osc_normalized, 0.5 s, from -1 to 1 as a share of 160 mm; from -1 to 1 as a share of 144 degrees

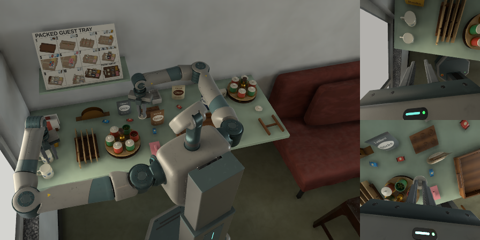R 579 -22 163, -1 -1 -100, -71 -71 1, 15. L 484 521 239, 0 0 -100, 0 -100 0, 30. Base. Camera -576 509 1558, 54 -38 -75, -54 -84 4

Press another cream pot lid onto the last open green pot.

[0.123, 0.456, -0.148, 0.000, 0.000, 0.000, 0.88, 0.000, 0.000, 0.000, 0.000, 0.000, 0.000, 0.54, 0.000, 0.000, 0.000]
